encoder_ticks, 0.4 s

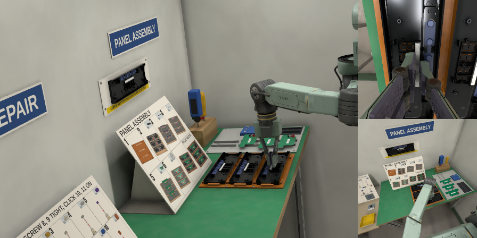R joints -103 96 84 137 81 91 49, 493 184 31, -2 0 -100, 99 12 -2, 5. Torso joints 600. Base. Camera -59 1842 694, 45 -85 -27, -89 -44 -13
878,3135,3005,3602,2971,3084,2603,5,600,0,0,2048

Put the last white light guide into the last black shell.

877,3132,3011,3604,2978,3081,2603,2,600,0,0,2048
